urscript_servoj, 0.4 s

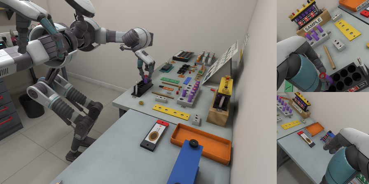R joints 147 111 -54 126 -72 102 -162, 340 -542 1161, 1 0 -100, 100 1 1, 119, tips 21 -14 152, 30 130 154, 6 130 155. L joints 119 31 -77 131 52 -94 76, 606 -55 893, 4 2 -100, -95 30 -3, 6, tips 22 -40 153, 24 -75 155, 9 -56 79. Torso joints 269. Base. Camera 733 -971 1296, -16 86 -49, 98 20 2
servoj([2.5654, 1.9448, -0.9397, 2.1980, -1.2643, 1.7851, -2.8266]) # right
rq_move(0) # right
set_thumb([0.021, -0.014, 0.152]) # right
set_index([0.030, 0.130, 0.154]) # right
set_middle([0.006, 0.130, 0.155]) # right
servoj([2.0800, 0.5463, -1.3487, 2.2826, 0.9124, -1.6453, 1.3187]) # left
rq_move(243) # left
set_thumb([0.022, -0.040, 0.153]) # left
set_index([0.024, -0.075, 0.155]) # left
set_middle([0.009, -0.056, 0.079]) # left
set_torso([0.269])
set_base([0.000, 0.000, 0.0000])

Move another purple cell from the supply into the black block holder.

servoj([2.0665, 0.5473, -1.3582, 2.2832, 0.8924, -1.6386, 1.3199]) # left
rq_move(255) # left
set_thumb([0.024, -0.053, 0.149]) # left
set_index([0.026, -0.063, 0.151]) # left
set_middle([0.009, -0.056, 0.078]) # left
